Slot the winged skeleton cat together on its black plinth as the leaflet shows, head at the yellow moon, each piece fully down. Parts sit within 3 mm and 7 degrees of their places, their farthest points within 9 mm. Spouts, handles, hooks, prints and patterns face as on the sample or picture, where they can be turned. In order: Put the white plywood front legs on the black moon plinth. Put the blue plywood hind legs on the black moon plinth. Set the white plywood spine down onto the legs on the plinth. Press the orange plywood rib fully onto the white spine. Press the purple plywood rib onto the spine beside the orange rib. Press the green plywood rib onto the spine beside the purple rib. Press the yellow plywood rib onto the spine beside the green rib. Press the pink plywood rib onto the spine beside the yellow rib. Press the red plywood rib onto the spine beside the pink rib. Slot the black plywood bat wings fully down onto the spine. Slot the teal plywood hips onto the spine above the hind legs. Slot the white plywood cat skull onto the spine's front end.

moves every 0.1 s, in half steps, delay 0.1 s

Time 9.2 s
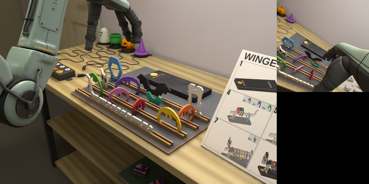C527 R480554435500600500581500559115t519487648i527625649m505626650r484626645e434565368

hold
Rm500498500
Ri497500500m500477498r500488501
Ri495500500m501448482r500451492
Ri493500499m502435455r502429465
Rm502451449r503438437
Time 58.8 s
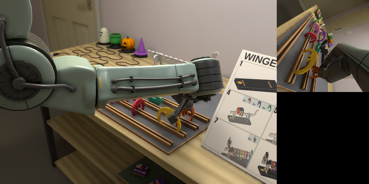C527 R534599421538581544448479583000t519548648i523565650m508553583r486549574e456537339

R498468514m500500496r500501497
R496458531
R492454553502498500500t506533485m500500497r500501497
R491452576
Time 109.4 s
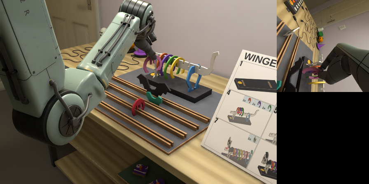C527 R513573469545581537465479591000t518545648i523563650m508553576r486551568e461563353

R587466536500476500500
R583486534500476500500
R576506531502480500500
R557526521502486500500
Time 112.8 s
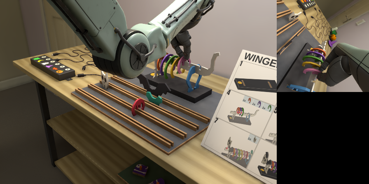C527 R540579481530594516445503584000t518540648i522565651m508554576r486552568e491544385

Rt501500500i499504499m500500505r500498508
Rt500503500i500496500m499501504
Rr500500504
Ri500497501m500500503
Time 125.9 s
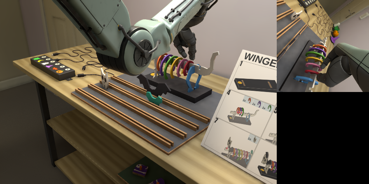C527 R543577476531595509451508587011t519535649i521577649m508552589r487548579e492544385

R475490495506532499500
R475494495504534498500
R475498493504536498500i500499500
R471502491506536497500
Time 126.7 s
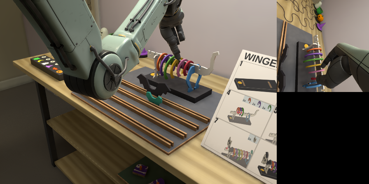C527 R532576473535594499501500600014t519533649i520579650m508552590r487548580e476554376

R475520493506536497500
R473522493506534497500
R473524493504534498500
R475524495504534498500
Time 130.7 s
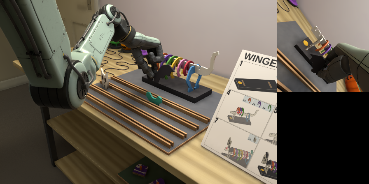C527 R512591473533594488563487576000t520548649i523567650m508552580r487549572e460558372

R504458530502464500500i501486494m500500497r500501497
R504460530500464500500
R504460530500464500500m500501498r500501497
R504462530500464500500
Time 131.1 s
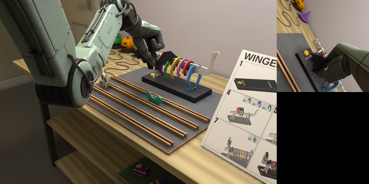C527 R513583480535594496543487589000t519548649i522567650m508552578r487550569e462558373

R506464530500464500500
R506466530500464500500m500501499r500501499
R504468530500464500500
R506470530500466500500
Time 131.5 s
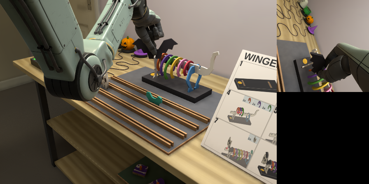C527 R514575487535593506517487598000t519548649i522567650m508554576r487551567e466556377

R506474530500464502500
R506482530500464502500
R506490530500464500500
R504496530500464500500
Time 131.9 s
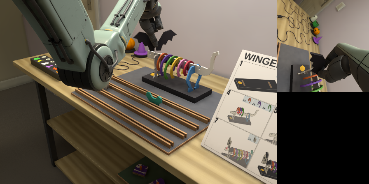C527 R515570494532593515490488599000t519548649i522567650m508554576r487552567e471552382

R506502530500464500500
R506506530502464502500
R506506530502464502500
R505506528500466500500
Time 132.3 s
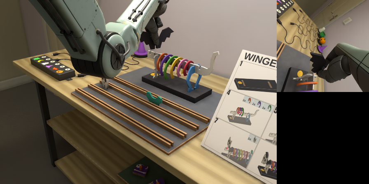C527 R516571501527593524463487592000t519548649i522567650m508554576r487552567e478548388

R505508526500470500500
R503514522500474500500
R502516514500484500500
R503514506500492500500
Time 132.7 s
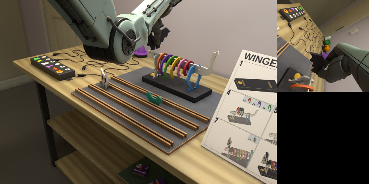C527 R516574507522593528444488582000t519548649i522567650m508554576r487552567e484542394

hold
hold
R500500500
hold
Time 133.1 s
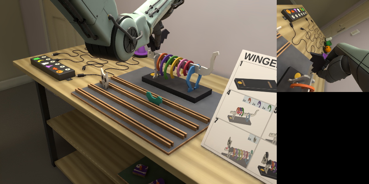C527 R516575507521593529442488581000t519548649i522567650m508554576r487552567e485541395

hold
hold
R498502498
R498506498
R498508500
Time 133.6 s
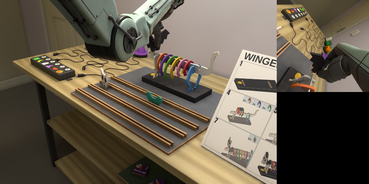C527 R516576507521593529443488581000t519548649i522567650m508554576r487552567e485541395

R500510500
R500514498
R500520498
R500522500
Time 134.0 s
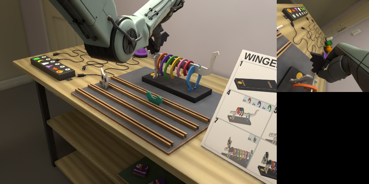C527 R516578507521593529443488581000t519548648i522567650m508554576r487552567e484541395

R500520500
R500518500
R500512500
hold
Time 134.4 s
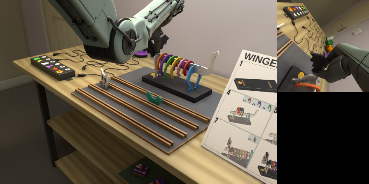C527 R516581507521593529443488581000t519548648i522567650m508554576r487552567e484541394

hold
R502508502497498506500t503511496i502489496
R502508502493496513500t501504499i501496499
R502506502495494511500t500499500i500501500
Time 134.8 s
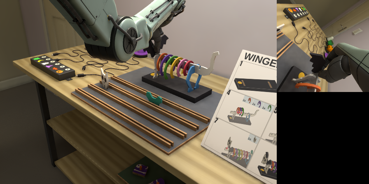C527 R516581507518594528442487581000t518549648i522568650m508554576r487552567e485541395

R502502502499494506500
R500492500500494504500
R500482500t501498500i500500499
R502474500500496502500t500497500i499502500
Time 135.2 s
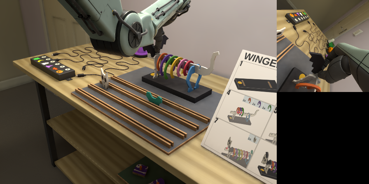C527 R516580507513595528439486578000t518546649i522569650m508554576r487552567e487538397

R502476500500496502500t501491500i499508500m500499503r500499504
R504486498500496502500t501488500i499510500m500497505r500498506
R505496493500498504500t501487500i499512500m500498509r500499506
R509498491500498504500t500488500i498512500m500501506r500499507
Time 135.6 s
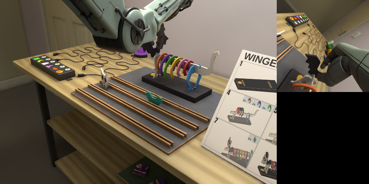C527 R517576506510595528438484577011t519535648i521579650m508551581r487550572e489537397

R511498491498496502500t500488500i499512500m500500504r500499506
R511498491498496502500t500488500i499511500m500500503r500499505
R511498489498498504500t500488500i500511500m500500503r500499503
R511500489498498504500t500489500i500510500m500501504
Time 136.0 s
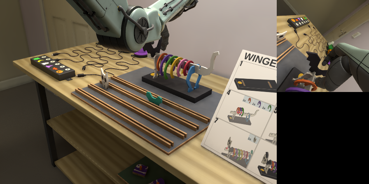C527 R519576504508596528436483575030t519523648i519592650m508552586r487549578e491536397

R511502491498496504500i500506500
R511504491i500502500r500500501
R511504489498496502500
R511506489498496504500
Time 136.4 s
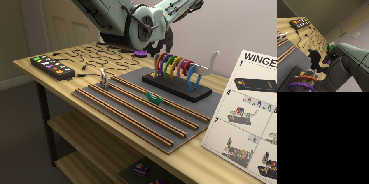C527 R521577502505596527435482574043t519514648i519599650m508553589r487548580e493535397

R513506490
R509504491500498502500
R507502493500498502500
hold
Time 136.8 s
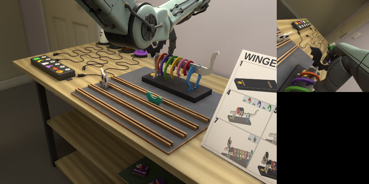C527 R523578500502596527434481573043t519514648i519599650m508553589r487548580e495534397

hold
hold
R500506500500498500500
R500514500
R500522500
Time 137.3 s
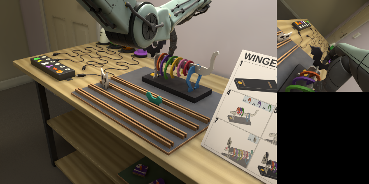C527 R523578500501596527433481572043t519514648i519599650m508553589r487548580e496533397

R500526498
R500532496498498498500
R500536500496498498500t501498501
R500536502494498499500
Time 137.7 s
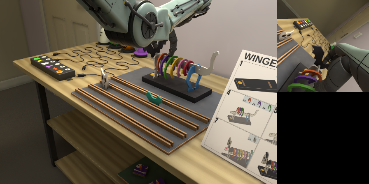C527 R524580499504597526432483572040t518517648i519599650m508553589r487548580e496533398

R498536502496498498500t502496501
Rt502495501
Rt502494501i501498500
Rt502494501
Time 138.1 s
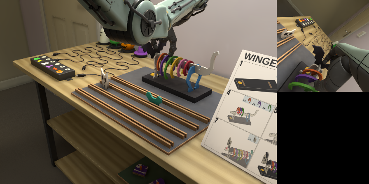C527 R524580499507597523432488572040t519517648i519599650m508553589r487548580e495532398

Rt502493501
Rt502493501
R500534498500500504500t502492501i500499500
R500536500496500500500
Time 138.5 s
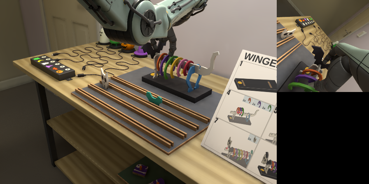C527 R523580500507597523432488572040t519516648i520598650m508553589r487548580e495532399

R498540502494498497500t503492501
R498540500492498497500t503491501
R498542500494498499500
R500540498t503491501i500500501
